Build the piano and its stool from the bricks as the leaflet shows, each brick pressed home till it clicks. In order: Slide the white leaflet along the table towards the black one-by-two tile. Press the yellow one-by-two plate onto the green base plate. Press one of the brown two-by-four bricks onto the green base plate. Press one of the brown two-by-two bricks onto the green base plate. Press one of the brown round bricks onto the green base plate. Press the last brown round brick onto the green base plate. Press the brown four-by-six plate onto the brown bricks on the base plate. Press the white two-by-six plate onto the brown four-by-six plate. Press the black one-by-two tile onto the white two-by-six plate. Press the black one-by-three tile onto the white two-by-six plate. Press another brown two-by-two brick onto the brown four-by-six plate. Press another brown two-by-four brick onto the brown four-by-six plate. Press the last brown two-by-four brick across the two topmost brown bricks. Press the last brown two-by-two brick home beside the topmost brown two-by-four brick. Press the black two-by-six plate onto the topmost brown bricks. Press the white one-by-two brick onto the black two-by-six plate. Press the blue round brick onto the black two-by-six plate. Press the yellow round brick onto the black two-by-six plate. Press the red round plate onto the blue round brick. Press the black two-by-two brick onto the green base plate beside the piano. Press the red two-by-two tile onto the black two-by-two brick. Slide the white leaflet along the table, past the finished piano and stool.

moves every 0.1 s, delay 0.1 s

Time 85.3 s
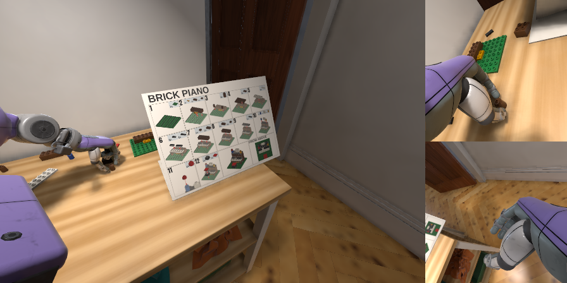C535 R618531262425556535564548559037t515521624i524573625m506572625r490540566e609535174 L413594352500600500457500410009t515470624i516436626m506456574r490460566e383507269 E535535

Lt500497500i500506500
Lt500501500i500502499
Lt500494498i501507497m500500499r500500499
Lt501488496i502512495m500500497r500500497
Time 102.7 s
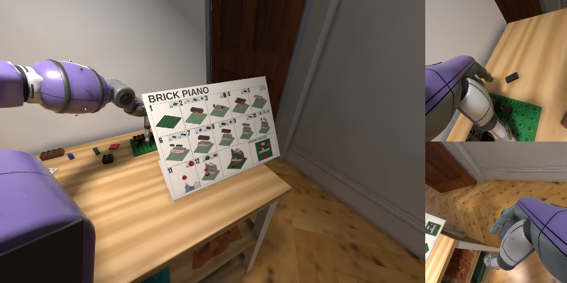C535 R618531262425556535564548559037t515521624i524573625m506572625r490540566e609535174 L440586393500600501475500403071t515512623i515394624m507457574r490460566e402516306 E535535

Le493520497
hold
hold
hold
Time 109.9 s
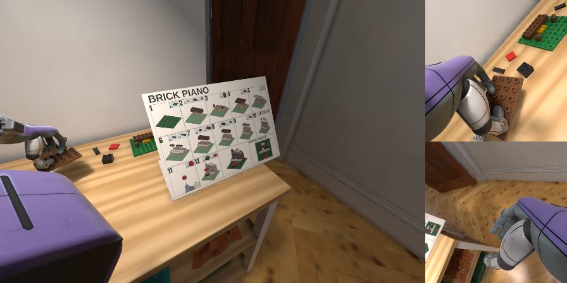C535 R618532262425556535564548559037t515521624i524573625m506572625r490540566e609535174 L389576340499600499511499401015t517475607i517433608m506455563r489457556e386569256 E535535

L532500543501510499500
L532500544501510499500
L531500544501510500500
L531500544501509500500
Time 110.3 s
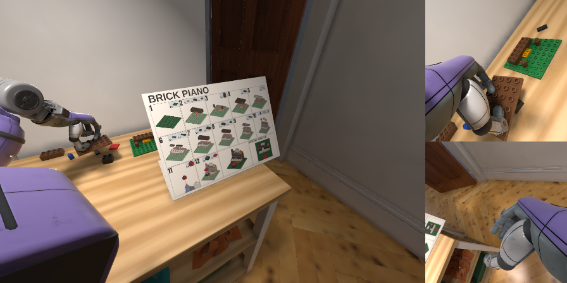C535 R618532262425556535564548559037t515521624i524573625m506572625r490540566e609535174 L403576359500600499496499400015t517475607i517433608m506455563r489457556e386562272 E535535

L531500543501508500500
L531501542501508499500
L530505542501507499500
L528510539501506500500
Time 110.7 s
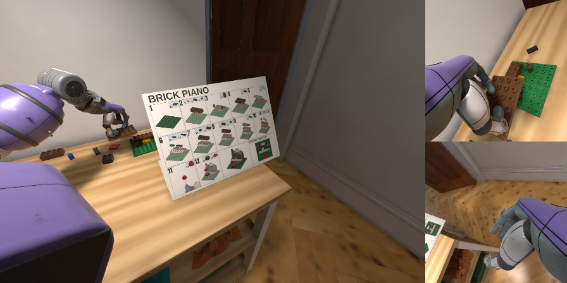C535 R618532262425556535564548559037t515521624i524573625m506572625r490540566e609535174 L417576378499600499483499401015t517475607i517433608m506455563r489457556e389549288 E535535

L523516532501504500500
L514522521501503499500
L507524511501502499500
L502522505
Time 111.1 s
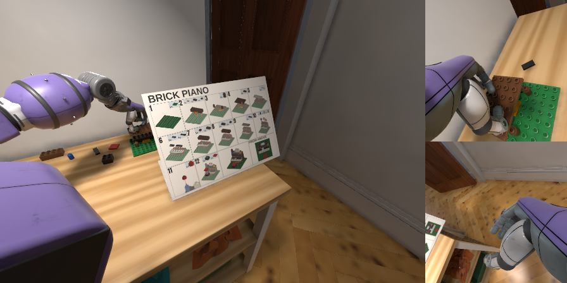C535 R618532262425556535564548559037t515521624i524573625m506572625r490540566e609535174 L426581391499600499477499403015t517475607i517433608m506455563r489457556e394535299 E535535

L500515501
L500507500
hold
L500501500
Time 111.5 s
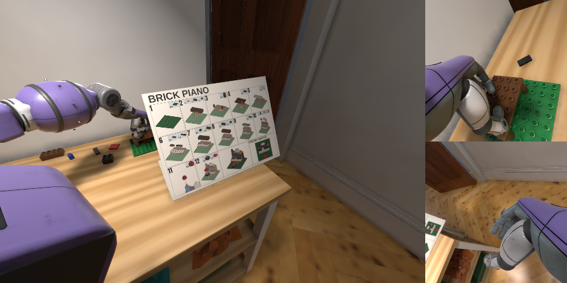C535 R618532262425556535564548559037t515521624i524573625m506572625r490540566e609535174 L428589393500600500476500403015t517475607i517433608m506455563r489457556e395533301 E535535

hold
hold
hold
L500499499500501500500t498495497
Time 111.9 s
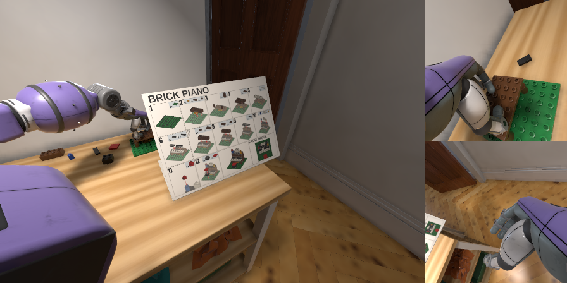C535 R618532262425556535564548559037t515521624i524573625m506572625r490540566e609535174 L428590393500600500476500403015t517475607i517433608m506455563r489457556e395533301 E535535

L500499499499503500500
L500500499499504500500
L500502499
L499503500
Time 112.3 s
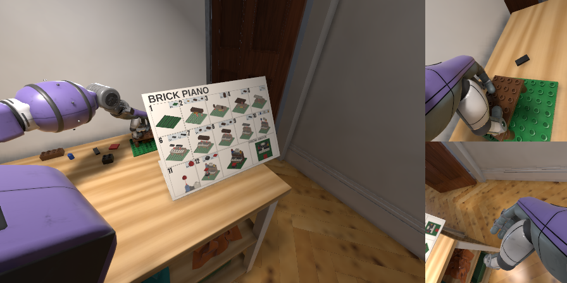C535 R618532262425556535564548559037t515521624i524573625m506572625r490540566e609535174 L428590393500600499472499404015t516474607i517433609m506455563r489457556e395533301 E535535

L499504502
L499504502
L500504500
L500506500t501495498
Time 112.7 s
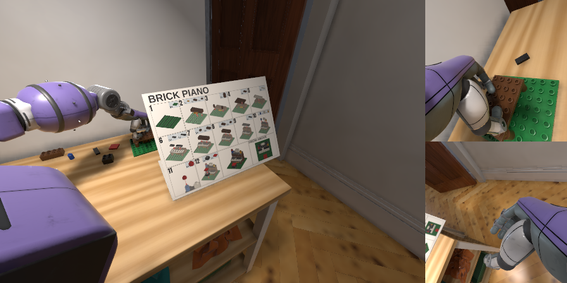C535 R618532262425556535564548559037t515521624i524573625m506572625r490540566e609535174 L427591393500600499472499404015t516474607i517433608m506455563r489457556e395533301 E535535

L500508500
L500510499
L500513499
L500515499
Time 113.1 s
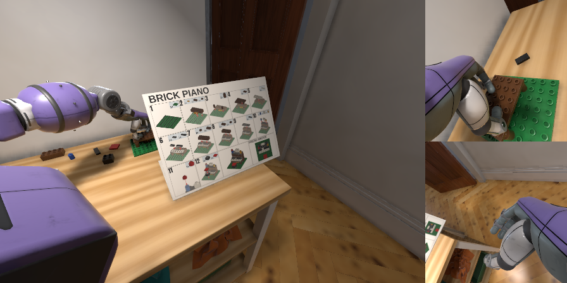C535 R618532262425556535564548560037t515521624i524573625m506572625r490540566e609535175 L427591394500600500472500404015t516475606i517433608m506455563r489457556e396533302 E535535

L499517499
L499520499
L499522499
L499524499
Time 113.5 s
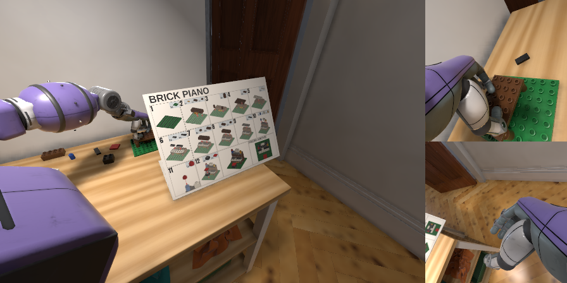C535 R618532262425556535564548560037t515521624i524573625m506572625r490540566e609535175 L427591395500600500472500404016t515475606i517433607m506455563r489457556e396532303 E535535

L500503503500500500500
hold
hold
L499504499500500500500
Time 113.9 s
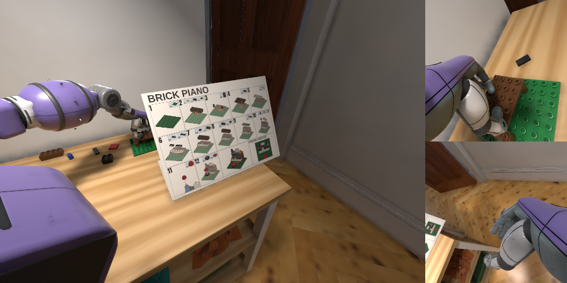C535 R618532262425556535564548559037t515521624i524573625m506572625r490540566e609535174 L428591394500600500472500404015t516475607i517433608m506455563r489457556e396532302 E535535

L499504499
hold
hold
L500501501500500500500
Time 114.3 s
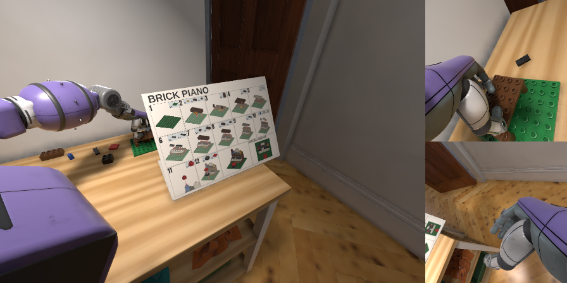C535 R618531262425556535564548559037t515521624i524573625m506572625r490540566e609535174 L428591395500600500472500404015t516475607i517433608m506455563r489457556e396531302 E535535

L501498503
L501495503501500500500
L500492501
L500494500
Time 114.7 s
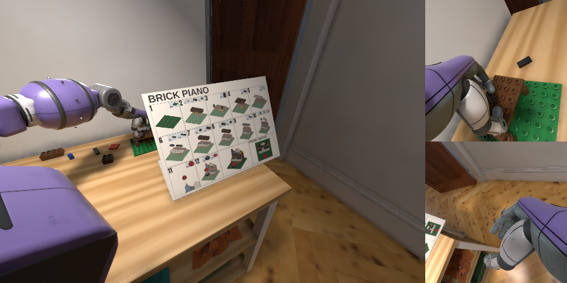C535 R618532262425556535564548559037t515521624i524573625m506572625r490540566e609535174 L428589395500600500471501404015t516475607i517433608m506455563r489457556e397531302 E535535

hold
L500501500
L500502500
hold
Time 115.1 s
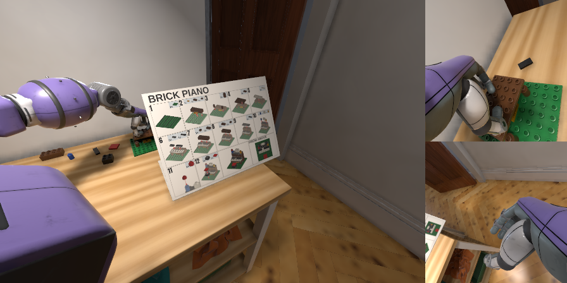C535 R618532262425556535564548559037t515521624i524573625m506572625r490540566e609535174 L428589395500600501471501404015t516475607i517433608m506455563r489457556e396531302 E535535

hold
hold
L500500497499497500500
L499501495499494500500
L499501496
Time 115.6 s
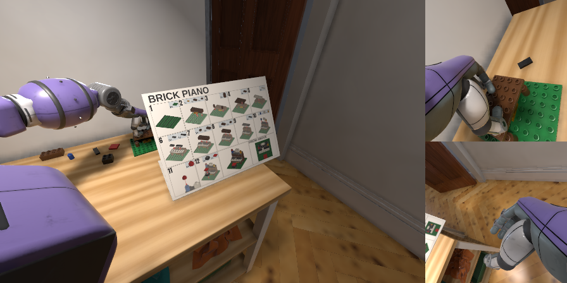C535 R618532262425556535564548559037t515521624i524573625m506572625r490540566e609535174 L428589395500600500473500404015t516475607i517433608m506455563r489457556e396531302 E535535

L500500498
hold
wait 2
L500501499
L500502499500499500500
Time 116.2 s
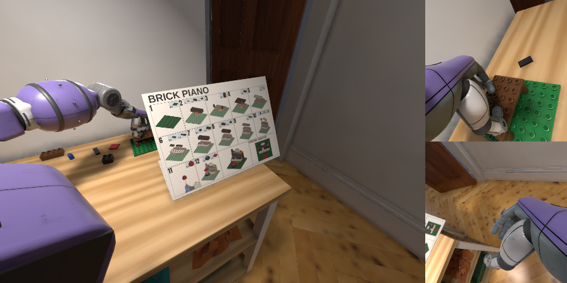C535 R618532262425556535564548559037t515521624i524573625m506572625r490540566e609535174 L428589394500600500477500403015t516475607i517433608m506455563r489457556e395533301 E535535

L500503499
L500503499
L500503500
L499504501
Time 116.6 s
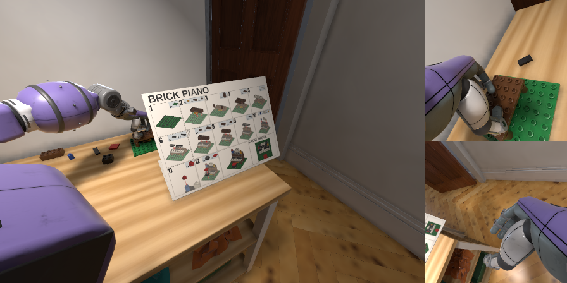C535 R618532262425556535564548559037t515521624i524573625m506572625r490540566e609535174 L428590393500600500477500403015t516475607i517433608m506455563r489457556e395533301 E535535

L499504502
L500504501
L500506500
L500508500
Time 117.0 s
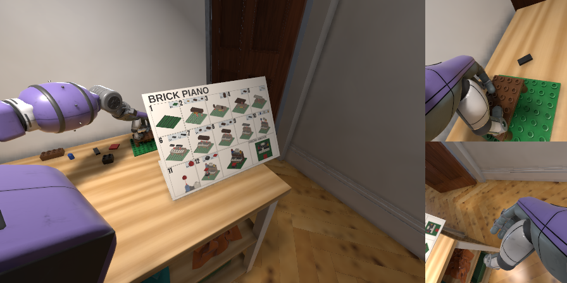C535 R618532262425556535564548559037t515521624i524573625m506572625r490540566e609535174 L428591394500600500477500403015t516475607i517433608m506455563r489457556e396533301 E535535

L499510500
L499512499
L499514499
L499516499
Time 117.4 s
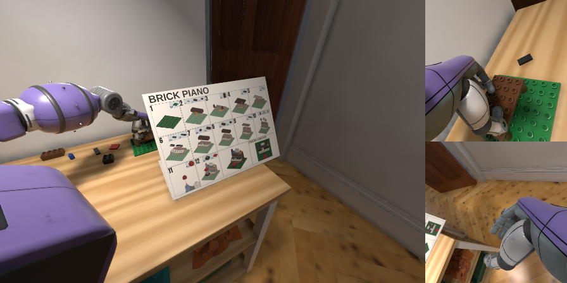C535 R618532262425556535564548560037t515521624i524573625m506572625r490540566e609535175 L428591394501600501477501403016t516475607i517433607m506455563r489457556e396533302 E535535

L499518499
L499521499
L499523499
L499525499
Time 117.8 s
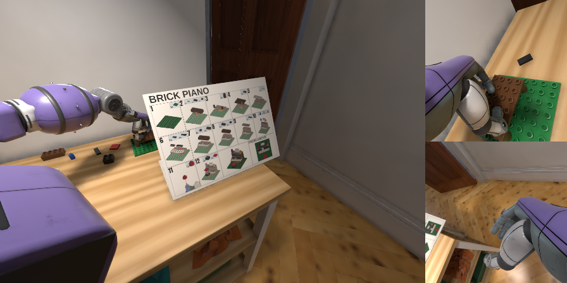C535 R618532262425556535564548560037t515521624i524573625m506572625r490540566e609535175 L428592395501600502477502403016t516475606i517434607m506455563r489457556e396533303 E535535

L500503503500500500500
L500504504
L501504503500500500500
hold
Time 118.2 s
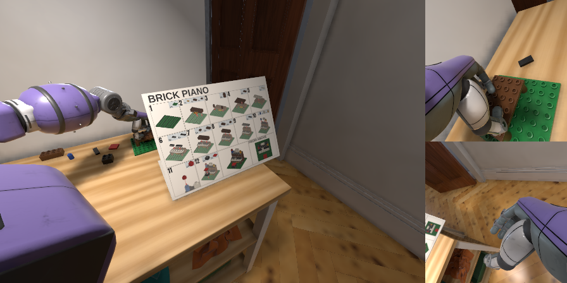C535 R618532262425556535564548559037t515521624i524573625m506572625r490540566e609535174 L428591395502600502478503403016t516475607i517433608m506455563r489457556e396532301 E535535

hold
hold
L500503502500500500500t501497499i501504499
L501502504501500499500t500499500i500501500
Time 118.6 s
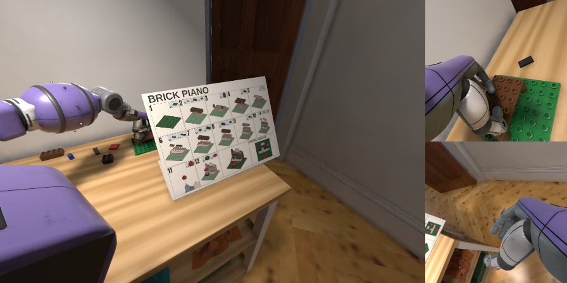C535 R618531262425556535564548559037t515521624i524573625m506572625r490540566e609535174 L428591395502600502478502403015t516475607i517433608m506455563r489457556e396532302 E535535

Lt500501500i500499500
L500501502501500499500t500502500i500498500
L500500501t500503500i500497500
L500499500t499503500i499497500
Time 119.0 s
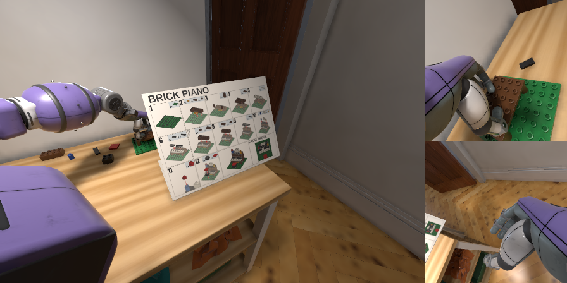C535 R618532262425556535564548559037t515521624i524573625m506572625r490540566e609535174 L429591396503600503478504403017t516476607i517432608m506455563r489457556e396531302 E535535

L500497500
L500496500t499502500
Lt501500500i500499500m500501504r500501503
Lt501499500m500502507r501502506
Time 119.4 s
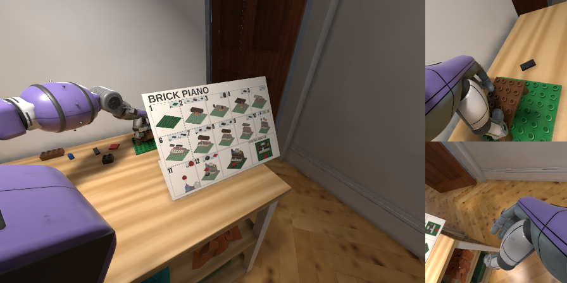C535 R618531262425556535564548559037t515521624i524573625m506572625r490540566e609535174 L429590396503600504478504403021t515479607i517429608m506455563r489457556e396532302 E535535

Lm500502507r501503507
Lm500500506r500501506
Lm500499504r500500504
Lm500499503
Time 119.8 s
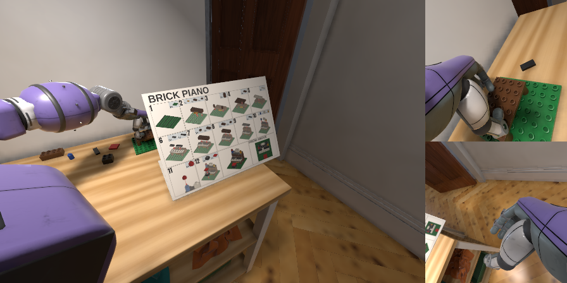C535 R618531262425556535564548559037t515521624i524573625m506572625r490540566e609535174 L429590396503600504478504403020t516478607i517429608m506457572r490460564e396532302 E535535

hold
Lm500500501r500500501
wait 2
L499499500t501495500i501505500
L499496500
L500495500i501505500
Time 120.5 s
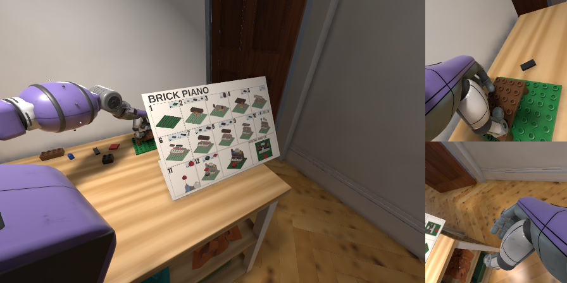C535 R618532262425556535564548559037t515521624i524573625m506572625r490540566e609535174 L428590396503600504478504403016t517475607i517431608m506456574r490460566e396532302 E535535

Li500505500
L499502501t500499500i500505500
L498504501t500498500i500505500
L498503501t500497500i500505500
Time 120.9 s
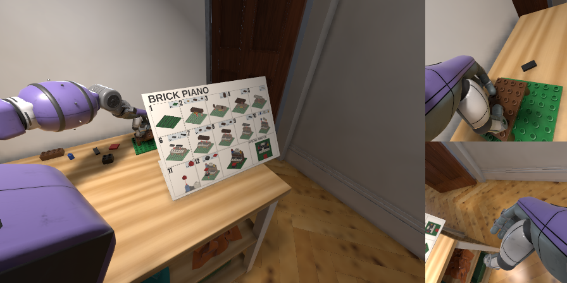C535 R618532262425556535564548559037t515521624i524573625m506572625r490540566e609535174 L428589396503600504478504403010t517472607i518437608m506456574r490460566e396532302 E535535

L498500501t500496500i500505500
L498499502t500496500i501505500
L498499502t500496500i501506500
L498500501t500496500i501505500
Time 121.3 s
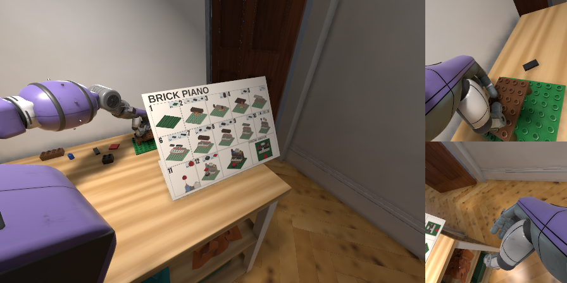C535 R618532262425556535564548559037t515521624i524573625m506572625r490540566e609535174 L427589397503600504478504403003t517468607i519443608m506456574r490460566e396531302 E535535

L499499501t500497499i500505499
L499499501t500497499i500503499
L499500501t500497500
L499502501t500497500
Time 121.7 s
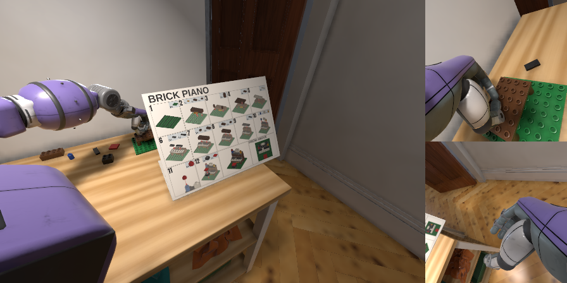C535 R618532262425556535564548559037t515521624i524573625m506572625r490540566e609535174 L427589397503600504478504403000t517464606i519448608m506457574r490460566e397531302 E535535

L499504500t500496500
L500505500t500495500
L500506500t500498500
L500506500t501498499i501503499m500500499r500500499
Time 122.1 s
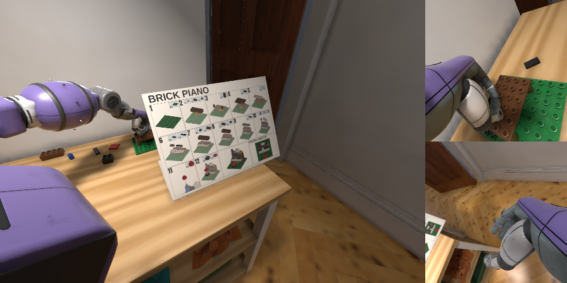C535 R618532262425556535564548559037t515521624i524573625m506572625r490540566e609535174 L427591398503600504478504403000t517460607i519448608m506457574r490460566e397531303 E535535

L500508500t501499499m500500497r500500497
L500510500t501497499i501505498
L500512499m500500497r500500497
L500514498499500501500m500500497r500500497
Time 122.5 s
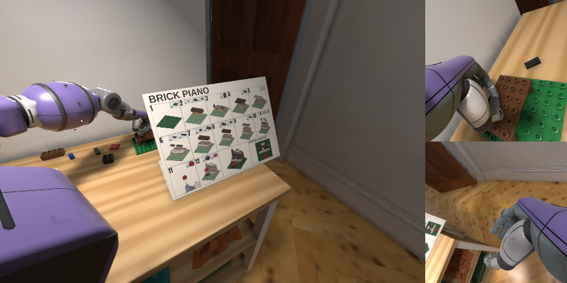C535 R618532262425556535564548560037t515521624i524573625m506572625r490540566e609535175 L427591399503600505478505403000t518460605i520449607m506456571r490459563e397530303 E535535

L500516498m500500497
L499518498
L499521498m500500498r500499498
L499523498
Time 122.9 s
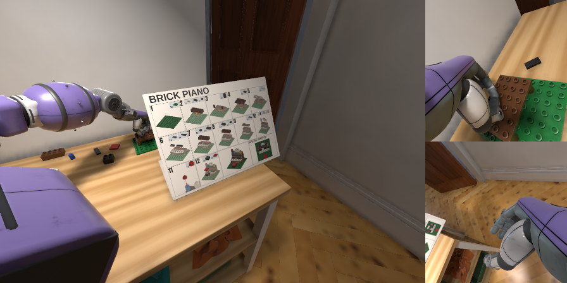C535 R618532262425556535564548560037t515521624i524573625m506572625r490540566e609535175 L427592399503600506478506403000t518460604i520449607m506456568r490459561e397530304 E535535

L500522498
hold
hold
hold
L499509498499500501500t500499502i500501500r500500501
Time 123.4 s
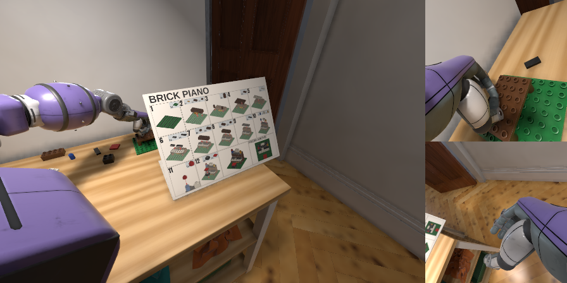C535 R618532262425556535564548560037t515521624i524573625m506572625r490540566e609535175 L427592399503600506478506403000t518460603i520449606m506456567r490458559e398530305 E535535

L498498499t500506505i499492502m500500502r500501503
L495491497500499500500t499513503i497483501r500501505
L490486492500497500500t499516502i497482501m500500507r500501506
L480488481499494501500t499512500
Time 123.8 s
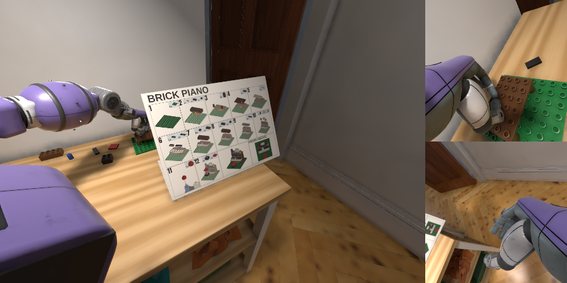C535 R618531262425556535564548559037t515521624i524573625m506572625r490540566e609535174 L426590398503600505478505403002t517466607i519441608m506456568r490459562e396532301 E535535

L470493472499491501500e483545469
L463498467499488500500
L459500464499486500500
L459501463499484501500
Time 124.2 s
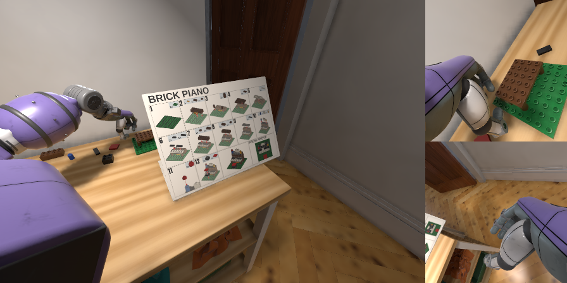C535 R618532262425556535564548559037t515521624i524573625m506572625r490540566e609535174 L414587387502600504491504400019t516477607i517429608m506456574r490460566e390549290 E535535

L460502464498484501500
L461502465498483501500
L461502464498482501500
L460501463498482500500e496512470
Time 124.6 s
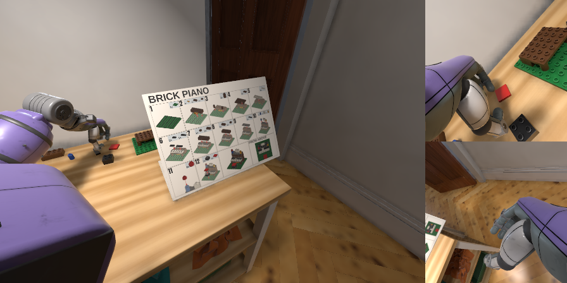C535 R618532262425556535564548559037t515521624i524573625m506572625r490540566e609535174 L396588371500600503516503401019t516477607i517429608m506456574r490460566e387562275 E535535

L461501464498483500500e496508472
L460501464498483501500
L460501464499483501500
L463501466499486500500
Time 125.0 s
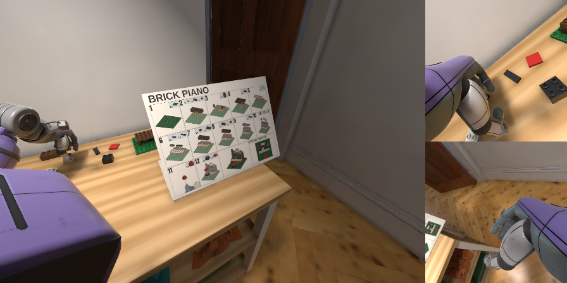C535 R618531262425556535564548559037t515521624i524573625m506572625r490540566e609535174 L378588355500600501541501409019t516477607i517429608m506456574r490460566e386567262 E535535

L465501468499488500500
L468502472499490500500
L475504477499493500500
L483508484
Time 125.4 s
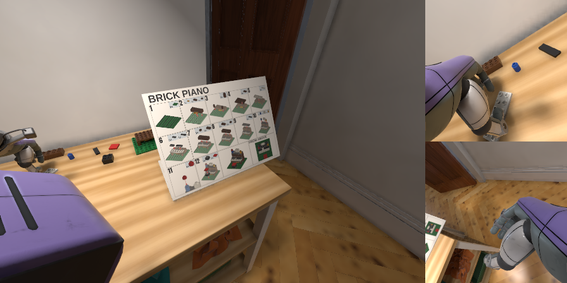C535 R618531262425556535564548559037t515521624i524573625m506572625r490540566e609535174 L363588341500600501558501419019t516477607i517429608m506456574r490460566e386570253 E535535

L490511492500498500500
L496508497
L499504499
L500501500
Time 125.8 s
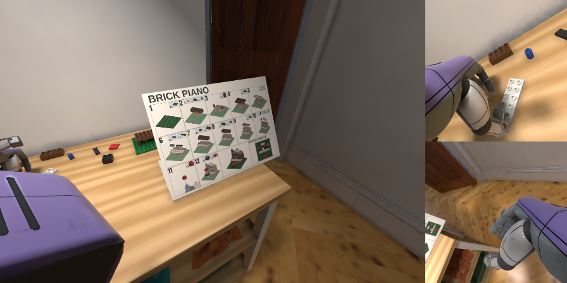C535 R618532262425556535564548559037t515521624i524573625m506572625r490540566e609535174 L358592336500600500561500421019t516477607i517429608m506456574r490460566e387571249 E535535

hold
hold
L503507504
L505514508499501500500
L504516507
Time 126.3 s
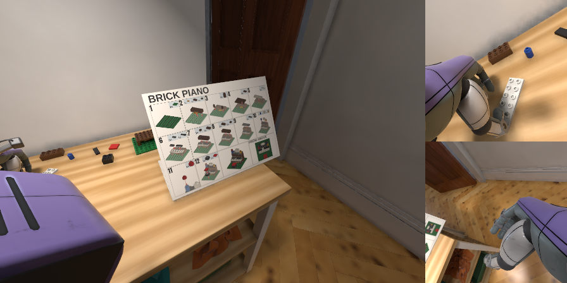C535 R618532262425556535564548559037t515521624i524573625m506572625r490540566e609535174 L358593337500600500561500421019t516477607i517429608m506456574r490460566e387572249 E535535

L503512504
L501507501
hold
hold
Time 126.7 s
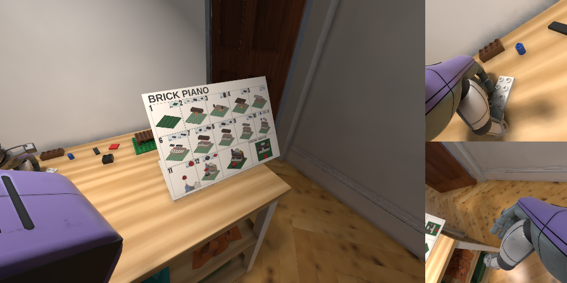C535 R618532262425556535564548559037t515521624i524573625m506572625r490540566e609535174 L359598339500600499561500420019t516477607i517429608m506456574r490460566e388573250 E535535

hold
Lt501495500i501505500
hold
Li501505500
Lt500501499i500501499
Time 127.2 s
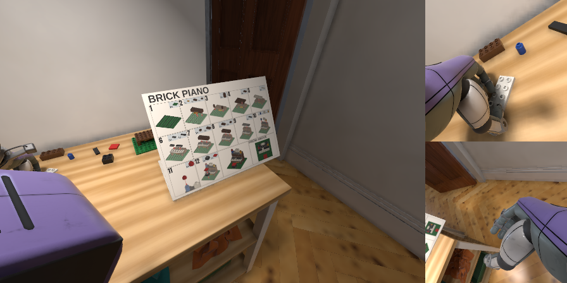C535 R618532262425556535564548559037t515521624i524573625m506572625r490540566e609535174 L359598339500600499561500420015t517475607i517432608m506456574r490460566e388573250 E535535

Lt500498498i500504498m500500499r500500499
Lt500496497i501505497m500500497r500500497
L500499500t500495498i501505498
L500497500t500494498i501506498m500500497r500500497
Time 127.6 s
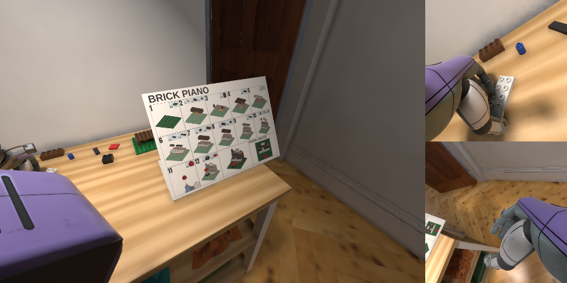C535 R618532262425556535564548559037t515521624i524573625m506572625r490540566e609535174 L359598339500600499561500420015t517475606i517433608m506456572r490460564e388573250 E535535

L503491501m500500497r500500497
L506484502499501501500m500500497
L515481509499504501500m500500497r500500497
L528484520500508500500
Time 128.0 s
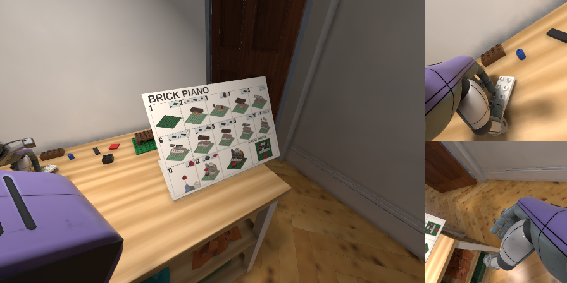C535 R618532262425556535564548559037t515521624i524573625m506572625r490540566e609535174 L361593340499600499560500420015t517475607i517433608m506456568r490460561e387572251 E535535

L538488528500511500500m500500497r500499497e496490521
L540492530500513500500
L542493532500516500500m500500497r500499498
L541493532500518499500
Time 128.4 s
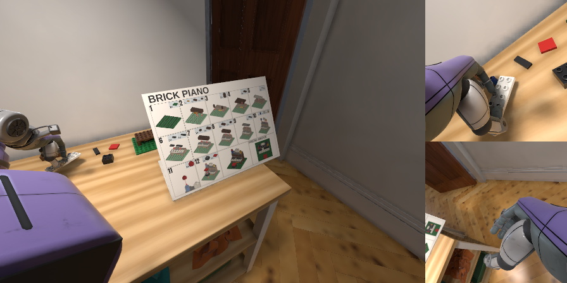C535 R618532262425556535564548559037t515521624i524573625m506572625r490540566e609535174 L378589352498600499544500410015t517475607i517433608m506456565r490459558e386568259 E535535

L541493531500518499500
L541494531501518499500m500499499r500499499
L542494532501519499500
L542494532501519499500
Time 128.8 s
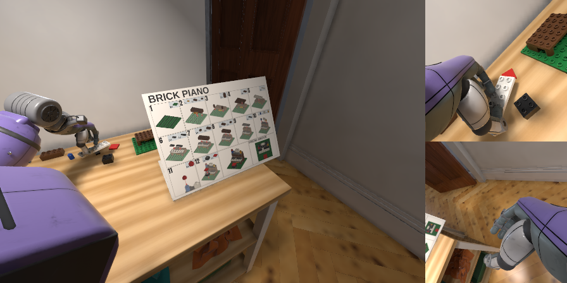C535 R618532262425556535564548559037t515521624i524573625m506572625r490540566e609535174 L396586366499600499518499402015t517475607i517433608m506456563r490458556e386563271 E535535

L541493531501519499500
L541493531501518499500e505473531
L541494531500516499500e506466531
L539495530500513500500
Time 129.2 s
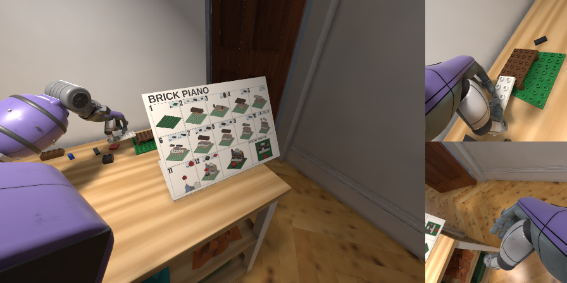C535 R618532262425556535564548559037t515521624i524573625m506572625r490540566e609535174 L414583380499600499490499401015t517475607i517433608m506455563r490458556e388553285 E535535

L535498527501510500500
L529504523501507499500
L520510516501505499500
L510515508
